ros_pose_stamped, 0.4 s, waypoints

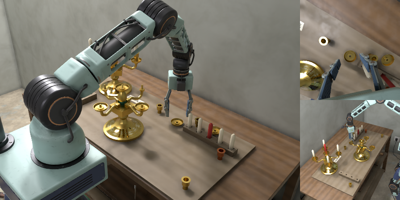R 628 91 874, -1 0 -100, 71 -71 -1, 74. Base. Camera -275 -616 1613, 62 60 -51, 70 -71 1
pose: {position: {x: 0.6284, y: 0.0910, z: 0.8745}, orientation: {x: -0.923, y: -0.384, z: 0.002, w: 0.003}}
gripper: {position: 0.0744}
base: {forward: 0.0000, left: 0.0000, turn_left: 0.000}

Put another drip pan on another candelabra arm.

pose: {position: {x: 0.6274, y: 0.0902, z: 0.8385}, orientation: {x: -0.922, y: -0.387, z: -0.002, w: 0.001}}
base: {forward: -0.0002, left: 0.0001, turn_left: 0.000}
